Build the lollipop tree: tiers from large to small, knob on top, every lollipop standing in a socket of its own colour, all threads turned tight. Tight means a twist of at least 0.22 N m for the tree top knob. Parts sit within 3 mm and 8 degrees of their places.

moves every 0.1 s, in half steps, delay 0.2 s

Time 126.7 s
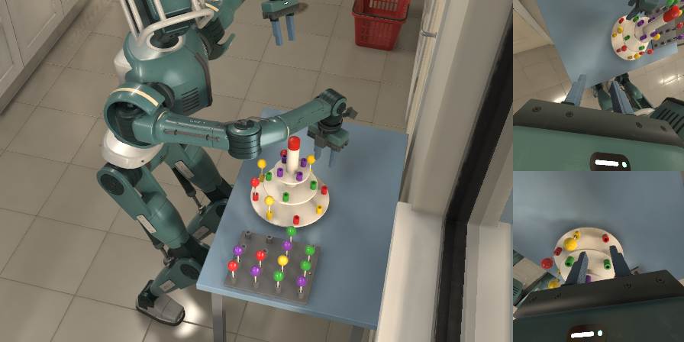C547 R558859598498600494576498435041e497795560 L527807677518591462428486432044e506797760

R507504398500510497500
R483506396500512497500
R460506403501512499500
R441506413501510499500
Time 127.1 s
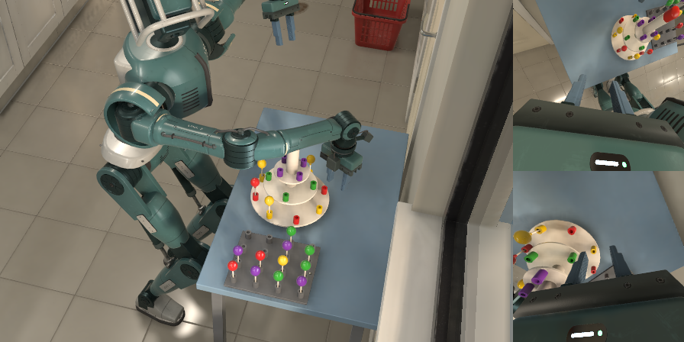C547 R560860575498600495570498429041e492797550 L527807677518591462428485432044e506797760

R427506418500510500500
R421506426501512501500e427488423
R420508430501512501500
R417506433501510499500
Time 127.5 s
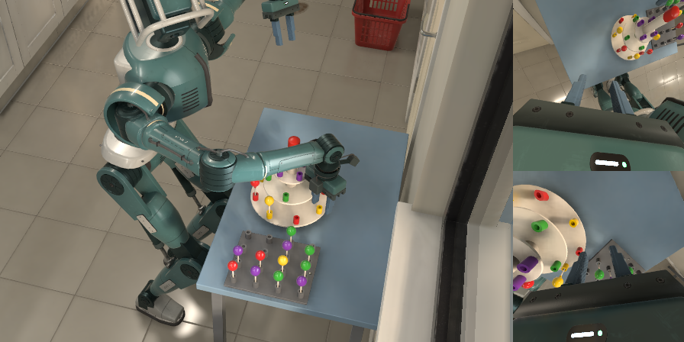C547 R545862557498600496564498423041e477795531 L527807677518591462428485432044e506797760

R414508435501510499500
R414508435501512501500
R414508433501510501500
R418508437501508501500
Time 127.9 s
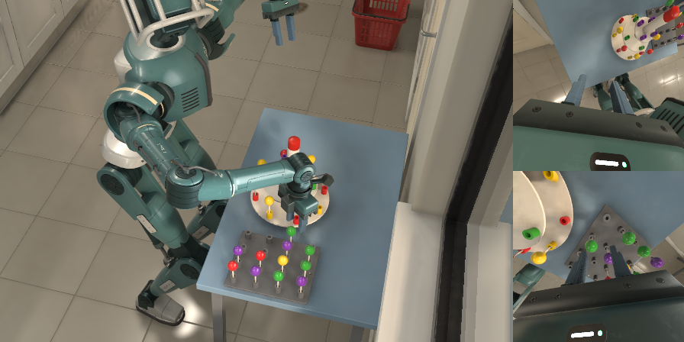C547 R526863543499600497557499418041e458795517 L527807677518591462428485432044e506797761

R426510446501508501500
R441512456501506501500
R460514469500504500500
R477520481
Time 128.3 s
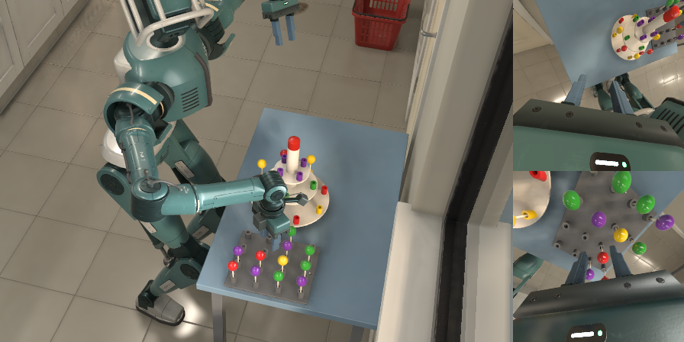C547 R510865531498600499552500415041e440798511 L527807677518591462428485432044e506797761

R490534493499502501500e493504498
R499544499e506506500
R500538500e506508500
R500528500
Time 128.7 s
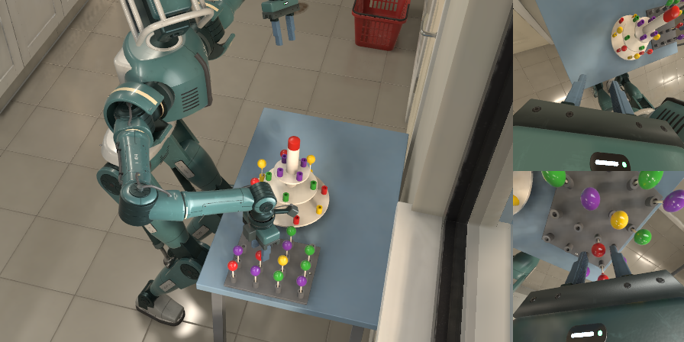C547 R507872528498600498551500414041e437800511 L527807677518591462428485432044e506797760

R501512501
hold
R500500500
hold
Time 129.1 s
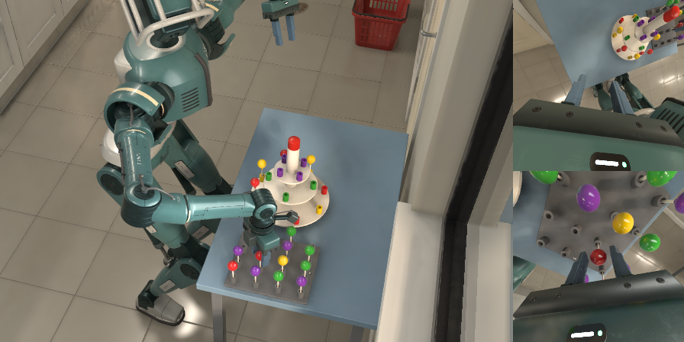C547 R507876528498600498551500414041e438801511 L527807677518591462428486432044e506797760

hold
R500500500501500501460
hold
hold
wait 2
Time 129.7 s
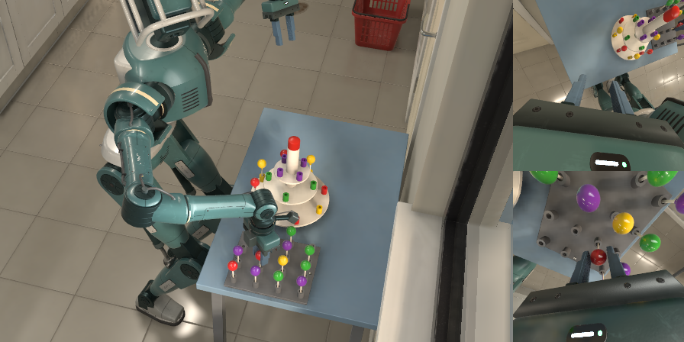C547 R507876528497600499551500414027e438801511 L527807677518591462428486432044e506797760

hold
R500498500
R500484500
R500464500
R501454501
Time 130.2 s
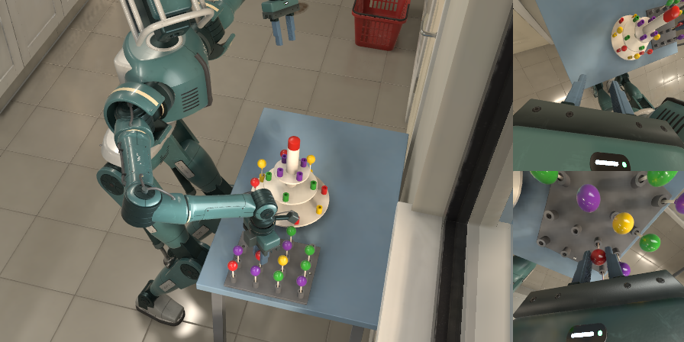C547 R507874528497600499551500414025e438800511 L527807677518591462428485432044e506797760

R504454507500502500500
R517454525500506500500
R535454547500508500500
R545454564500508500500
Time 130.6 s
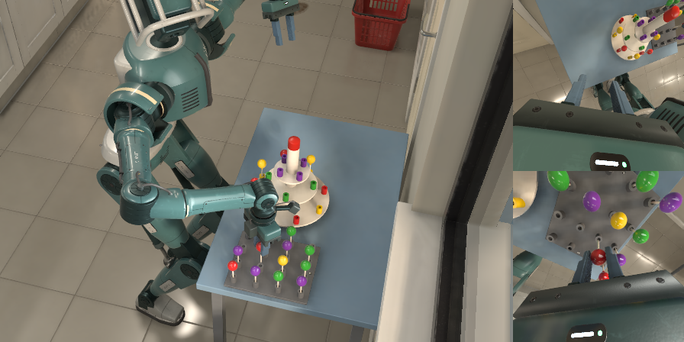C547 R509864531498600499549500413025e438797511 L527807677518591462428486432044e506797760

R552454574500510500500e567470523
R555454580500512500500e574468530
R556454579500512500500e572470534
R556458579501512499500
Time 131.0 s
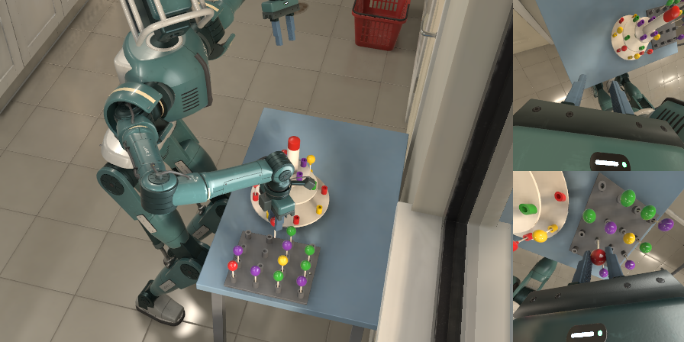C547 R520854546498600498542499409025e453791516 L527807677518591462428486432044e506797760

R557458580501512499500
R557462583500512500500
R557468583500512500500
R560476586500512500500
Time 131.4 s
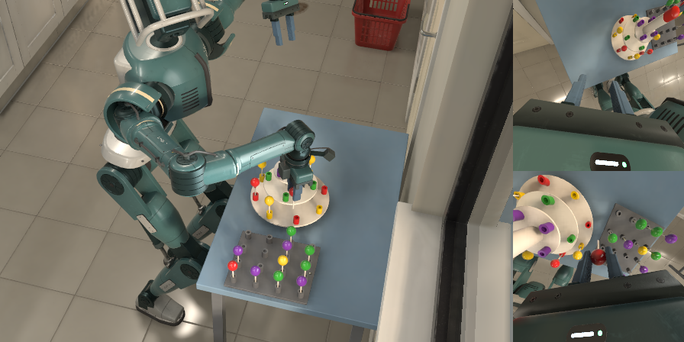C547 R533845564498600498533499406025e469786526 L527807677518591462429486432044e506797760

R559486585500514500500
R559506582500512497500
R556528579500512497500
R551552570500512500500
